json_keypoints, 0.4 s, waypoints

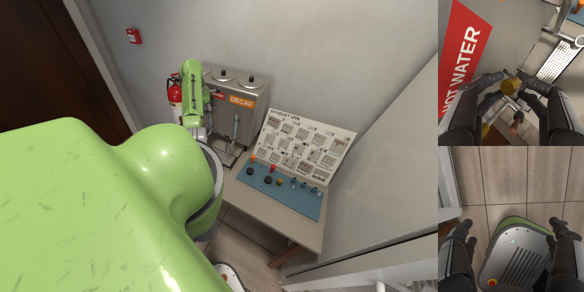R 224 -234 436, -3 -15 -99, -89 -45 9, 126, tips 18 -74 147, 18 74 147, -18 74 147, -18 -74 147. L 413 718 1046, 40 21 -89, -49 -78 -40, 24, tips 18 20 146, 18 -20 147, -18 -20 146, -18 20 146. Base. Head 58 46. Camera 74 71 1501, 37 59 -72, 85 -53 0
{"right": {"points": [227.6, -216.0, 554.6, 289.1, -201.1, 429.2, 159.3, -266.7, 442.8], "thumb": [18.4, -73.9, 146.6], "index": [18.4, 73.8, 146.7], "middle": [-18.4, 73.8, 146.7], "ring": [-18.4, -73.7, 146.7]}, "left": {"points": [365.3, 693.2, 1152.8, 402.6, 701.0, 1036.9, 424.2, 735.4, 1054.6], "thumb": [18.4, 20.4, 146.3], "index": [18.4, -20.0, 146.8], "middle": [-18.4, -19.7, 146.3], "ring": [-18.4, 20.1, 146.3]}, "base": [0.0, 0.0, 0.000], "head": [1.017, 0.797]}

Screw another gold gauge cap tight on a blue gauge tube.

{"right": {"points": [227.6, -215.8, 554.6, 289.0, -200.9, 429.2, 159.2, -266.6, 442.9], "thumb": [18.4, -73.8, 146.7], "index": [18.4, 73.6, 146.7], "middle": [-18.4, 73.6, 146.7], "ring": [-18.4, -73.6, 146.7]}, "left": {"points": [366.5, 693.0, 1153.0, 420.9, 699.1, 1044.2, 407.8, 737.9, 1047.6], "thumb": [18.4, 18.3, 146.3], "index": [18.4, -17.0, 146.8], "middle": [-18.4, -17.7, 146.3], "ring": [-18.4, 18.1, 146.3]}, "base": [-0.1, -0.1, 0.000]}
